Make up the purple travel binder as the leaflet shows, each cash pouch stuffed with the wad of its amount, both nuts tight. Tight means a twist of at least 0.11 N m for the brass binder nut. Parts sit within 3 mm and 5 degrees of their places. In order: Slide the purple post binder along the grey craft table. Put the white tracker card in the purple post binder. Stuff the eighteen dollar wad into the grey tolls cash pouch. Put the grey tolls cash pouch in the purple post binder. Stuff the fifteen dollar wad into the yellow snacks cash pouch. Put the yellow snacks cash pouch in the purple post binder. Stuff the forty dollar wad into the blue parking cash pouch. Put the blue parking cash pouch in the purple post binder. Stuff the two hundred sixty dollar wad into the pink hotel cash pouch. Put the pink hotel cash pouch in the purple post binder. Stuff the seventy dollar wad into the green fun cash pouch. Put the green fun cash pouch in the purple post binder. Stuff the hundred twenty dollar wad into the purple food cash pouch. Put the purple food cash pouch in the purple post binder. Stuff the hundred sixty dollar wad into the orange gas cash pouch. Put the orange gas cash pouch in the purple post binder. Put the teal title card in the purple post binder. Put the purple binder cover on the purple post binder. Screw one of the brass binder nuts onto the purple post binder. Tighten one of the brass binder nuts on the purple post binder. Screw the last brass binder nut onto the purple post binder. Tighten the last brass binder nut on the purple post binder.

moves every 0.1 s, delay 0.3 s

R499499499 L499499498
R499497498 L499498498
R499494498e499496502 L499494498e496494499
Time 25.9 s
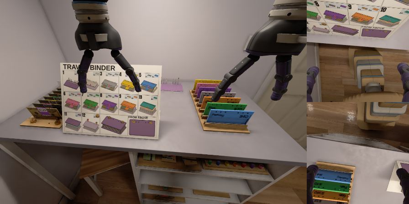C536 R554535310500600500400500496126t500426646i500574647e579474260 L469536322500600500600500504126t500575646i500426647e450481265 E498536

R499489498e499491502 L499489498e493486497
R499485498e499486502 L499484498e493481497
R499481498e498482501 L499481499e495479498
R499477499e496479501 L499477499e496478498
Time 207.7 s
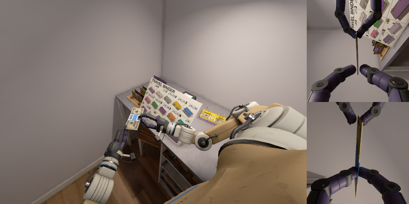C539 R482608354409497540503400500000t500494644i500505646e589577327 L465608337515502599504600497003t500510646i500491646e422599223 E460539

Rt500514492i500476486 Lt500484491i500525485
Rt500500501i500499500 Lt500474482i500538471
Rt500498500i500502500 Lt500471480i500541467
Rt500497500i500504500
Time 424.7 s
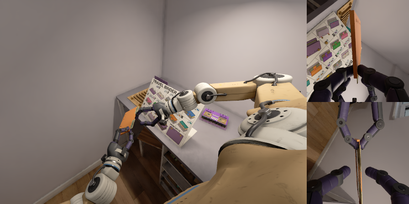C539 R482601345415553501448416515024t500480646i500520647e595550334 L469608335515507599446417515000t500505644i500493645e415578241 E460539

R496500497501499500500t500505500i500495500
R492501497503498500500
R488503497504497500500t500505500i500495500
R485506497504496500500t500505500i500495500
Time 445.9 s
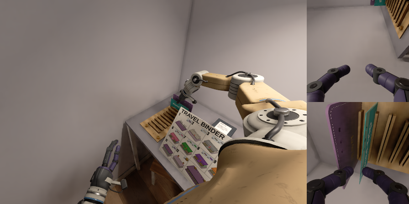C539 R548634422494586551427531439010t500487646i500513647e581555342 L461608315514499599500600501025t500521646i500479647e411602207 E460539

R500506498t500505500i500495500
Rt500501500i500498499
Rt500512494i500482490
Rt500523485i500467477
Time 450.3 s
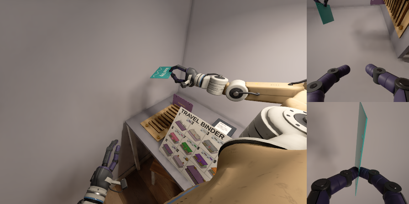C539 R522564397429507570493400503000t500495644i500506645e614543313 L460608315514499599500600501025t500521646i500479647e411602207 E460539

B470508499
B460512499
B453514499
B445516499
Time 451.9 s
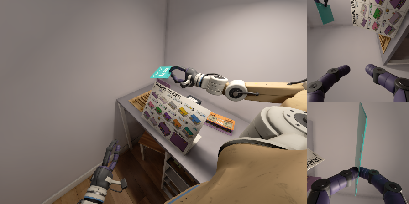C539 R522564398429507570493400502000t500495644i500506645e614543313 L460608316514499599500600501025t500521646i500479647e412602207 E460539

hold
hold
Rt500526482
hold
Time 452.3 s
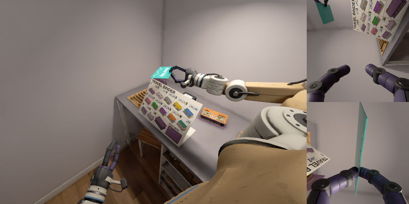C539 R522564398429507570493400503000t500495644i500506645e613543315 L460608316514499599500600501025t500521646i500479647e411602209 E460539

hold
hold
hold
hold
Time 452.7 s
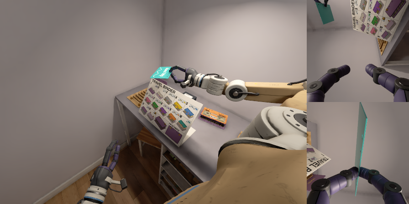C539 R522564397429507570493400503000t500495644i500505645e614543313 L460608315514500599500600500025t500521646i500479647e411602207 E460539

R496499498500497498500 L499499504
R492499497500494494500 L497498511
R486499497500488489500 L495498521
R479501497500483485500 L495498528
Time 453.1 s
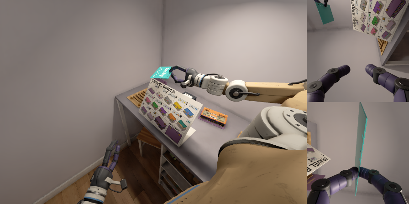C539 R522564397429507570492400503000t500495644i500505645e614543314 L460608316514500599500600500025t500521646i500479647e411602208 E460539

R470502498500477483500 L496499525
R462503498499473483500 L496498516499500500500
R454505498499470486500 L498498506
R448507497499469490500
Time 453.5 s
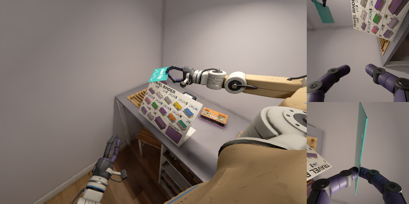C539 R515566396419520555475403499000t500495644i500505645e610541320 L459608326514499599500600501025t500521646i500480647e413600215 E460539

R443510497498471498500 L499499498
R440512497497473505500
R439519494497478514500
R442525488495485521500
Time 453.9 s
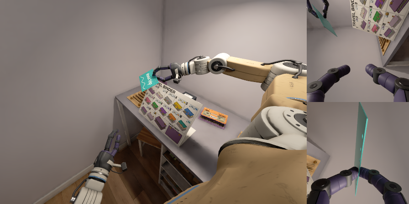C539 R495569395408535516462408486000t500495644i500505645e591540338 L458608328514500599500600500025t500521646i500480647e413599216 E460539

R454534476494497525500
R468539466493508527500
R489539457493519523500
R504538450493526517500e524547471
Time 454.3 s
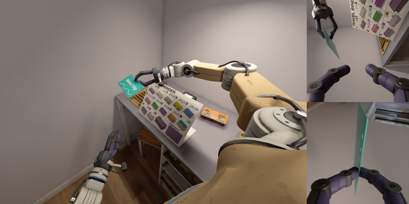C539 R470578391402515487488402484000t500495644i500506645e569555346 L458608328514500599500600500025t500521646i500480647e414599215 E460539

R515535446493531509500
R521532447493532502500
R523527453494529497500
R522522461494524495500
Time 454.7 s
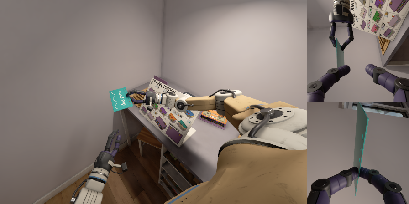C539 R465595373402487514512401493000t500495644i500506645e577575335 L459608328514500599500600500025t500521646i500480647e414599216 E460539

R516514473496517496500
R511508483497511497500
R506504491
hold
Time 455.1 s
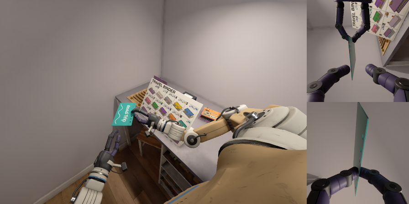C539 R474606357413495550505400498000t500495644i500506645e582585326 L458608329514500599500600500025t500521646i500480647e414599216 E460539

R500498498500501501500
hold
hold
hold
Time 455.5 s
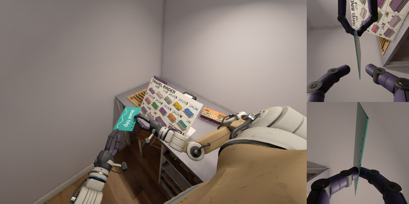C539 R476608354417497556503400499000t500495644i500506645e582587323 L458608329514500599500600500025t500521646i500480647e414599216 E460539

hold
R501498499
hold
hold
hold
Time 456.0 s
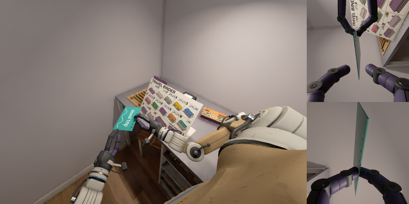C539 R477608354417497556504400500000t500495644i500506645e582587323 L458608329514500599500600500025t500521646i500480647e414599216 E460539

L500498499500500499500
L501498499499501498500
L502497499497501497500
L502497499496500496500
L502497499497500497500
L501497499498501498500
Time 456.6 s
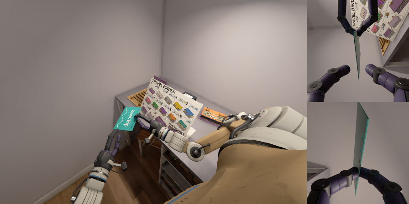C539 R477608354417497556504400500000t500495644i500506645e582587323 L459608329515501599502600499025t500521646i500480647e413599216 E460539

hold
hold
hold
L501499501500500499500t500496500i500506500
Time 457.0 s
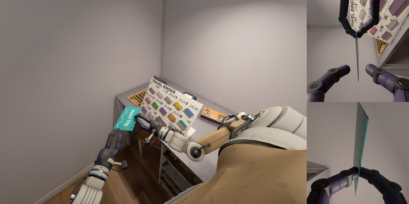C539 R477608354417497556504400500000t500495644i500506645e582587323 L459607329515505599506600494025t500521646i500480647e413598217 E460539

L502499505
L502499510t500496501i500506500
L502499512t500496500i500506499
L502499510t500495500i500506500e505495512
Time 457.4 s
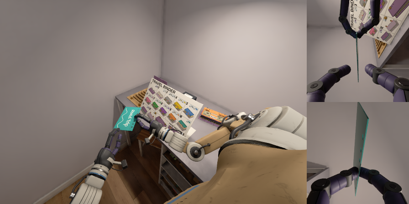C539 R477608354417497556504400500000t500495644i500506645e582587323 L460607331516505599507600494018t500518646i500483647e414598218 E460539

L501498507t500494500i500505500
Lt500495500i500505500
Rt500526483i500459467 L500499499t500495500i500505500
Lt500495500i500505500
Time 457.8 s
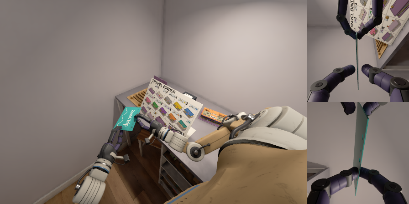C539 R477608354417497556504400500000t500495644i500506645e582587323 L460608335516505599507600494006t500512646i500489647e416597222 E460539

Lt500499499i500502499
Lt500488494i500519490
Lt500477485i500534476
Rt500520488i500467477 Lt500470479i500542466
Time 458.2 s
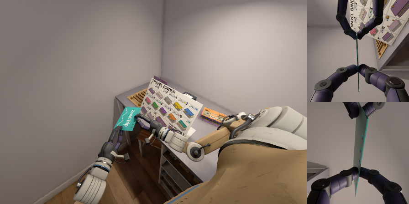C539 R477608354417497556504400500000t500495644i500505645e582587323 L460608336516505599507600494000t500508646i500493647e416597222 E460539

Rt500507497i500487494
Rt500499500i500501500 Lt500471481
Rt500497500i500503500 Lt500472481
Rt500496500i500504500
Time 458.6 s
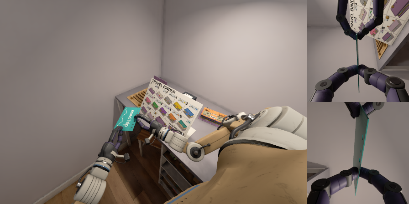C539 R477608354417497556504400500000t500495644i500506645e582587323 L460608336516505599507600494000t500506644i500495645e416597222 E460539

Rt500487500i500512500
Rt500485501
Rt500490501i500509501
Rt500498501i500504501
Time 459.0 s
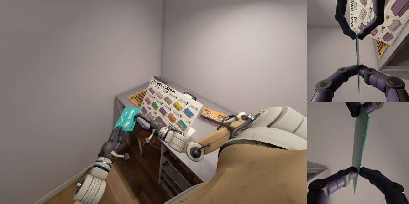C539 R477608354417497556504400500006t500488645i500511646e582587323 L460608336516505599507600494000t500506644i500495645e416597222 E460539

hold
R501499498
R503499496
R506499494
R510498491500499499500 L500498499501500505500
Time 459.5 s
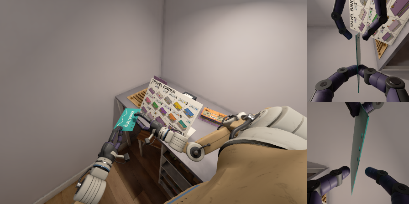C539 R477608354417497556504400500023t500479646i500520647e582587323 L460608336516505599507600494000t500506644i500495645e416597222 E460539

R513498489499498497500 L500498499502500512500
R509497491498495495500 L500498498504501525500
R502496495497492492500 L500498498506502535500
R499495497496491490500 L499499499507502544500
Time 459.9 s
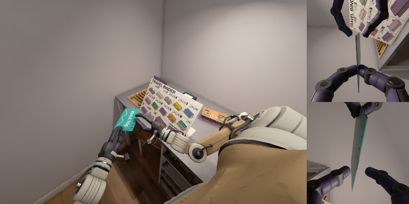C539 R480608352417498555503400500023t500480646i500520647e586585323 L460608336515505599502600495000t500506644i500495645e415596222 E460539

R498494497495490489500 L499499499508502548500e491484516
R498494497494490489500 L500498498508502549500
R498493496494489489500 L500498498508502550500
R497491495495489489500 L501498498508503551500
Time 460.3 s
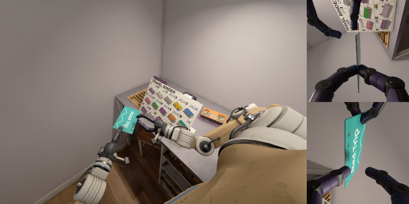C539 R481607350412510546491401505023t500480646i500520647e591574328 L460608336515505599451587503000t500506644i500495645e412592227 E460539

R496490495495489489500 L500498498508503550500e496481516
R495490495495489488500 L500498498508502550500
R495489494495490488500 L500498499508502550500
R495488493495490489500 L500499499508502551500
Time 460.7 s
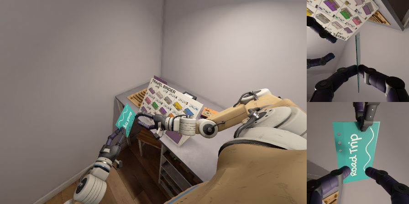C539 R480605349409528532474404510023t500480646i500520647e594560332 L460607335516505599406531514000t500506644i500495645e409584233 E460539

R495488493495490490500 L499499498508502549500
R495490494495491490500 L500498498507502547500e501494505
R496492495496493492500 L500498498506502540500
R497494495498495494500 L500498498505502530500e500500500
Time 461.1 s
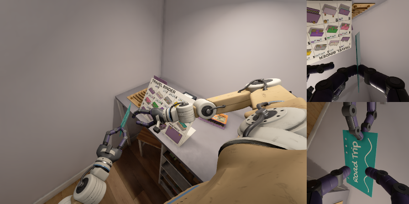C539 R478602346411543516458410512023t500480646i500520647e593553335 L460608336515505599410459516000t500506644i500495645e409578238 E460539

R498495496499497496500 L500498498503501519500e500503498
L500499498502500509500
L500499498501500503500
hold
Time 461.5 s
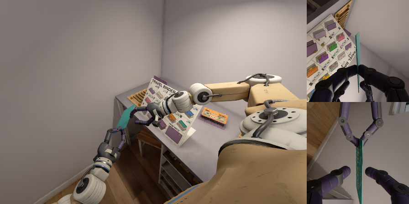C539 R476599345415552507448415512023t500480646i500520647e591552337 L460607335516505599443419513000t500506644i500495645e409578238 E460539

hold
R496500499501499500500t500504500i500495500
R492501498502498500500
R488503498t500504500i500495500
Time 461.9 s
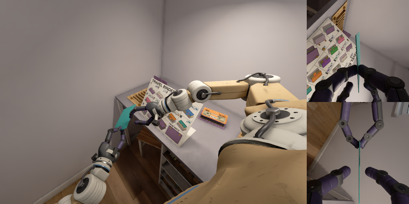C539 R476599344416554506447416512023t500480646i500520647e590552337 L460607336515505599448416512000t500506644i500495645e409578238 E460539

R487505498502499499500t500504500i500495500
R488505499t500504500i500495500
R492503498t500504500i500495500
R496501498t500504500i500495500
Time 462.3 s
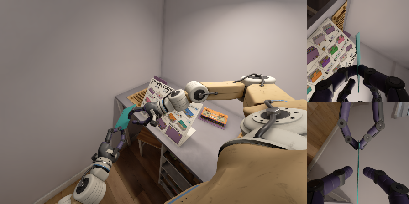C539 R472601344416553505447416509014t500484646i500515647e586555339 L460607336515505599447416512000t500506644i500495645e409578238 E460539

Rt500504500i500495500
Rt500504500i500495500
Rt500504500i500495500
Rt500504500i500499499
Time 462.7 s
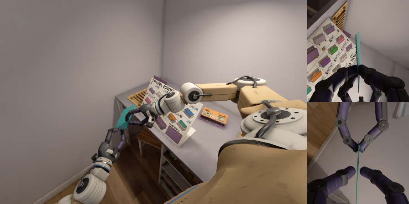C539 R470602344416554505446416508003t500489646i500509647e584556340 L460607335515505599447416512000t500506644i500495645e410578238 E460539

Rt500511494i500482490
Rt500522487i500466477 Lt500478487i500533477
Rt500529479i500456464 Lt500492496i500513494
Rt500528480i500458465 Lt500501500i500499500
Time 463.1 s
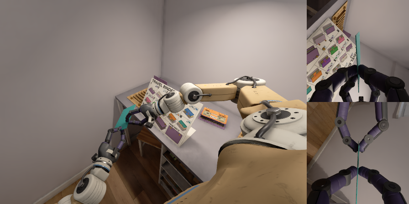C539 R470602344416554505446416508000t500493646i500507647e584556340 L460607335515505599447416512000t500506644i500495645e409578238 E460539

Rt500528480i500458466 Lt500503500i500497500
Rt500528481 Lt500504500i500496500
Lt500513500i500487500
Lt500511501i500486500
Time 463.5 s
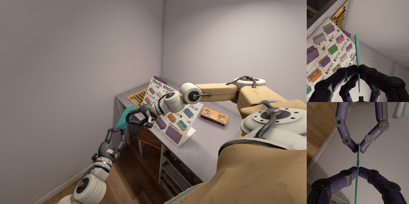C539 R470602344416554505446416508000t500495644i500505646e584557340 L460607335515505599447416512000t500508645i500493646e410578238 E460539

Li500490500
Li500496501
hold
R500498499
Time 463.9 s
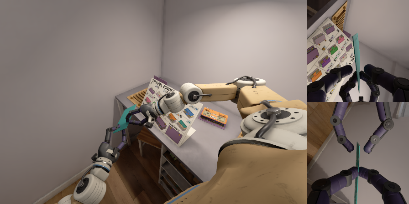C539 R470602344416554505446416508000t500495644i500505646e584556340 L460607335515505599447416512023t500520646i500480646e409578238 E460539

R502498504 L500498495i500501500
R505496509502499500500 L499498491
R514489512506498497500 L498498485
R523480514511496494500 L497498482e492505491
R535471517517495491500 L498498483e493507489
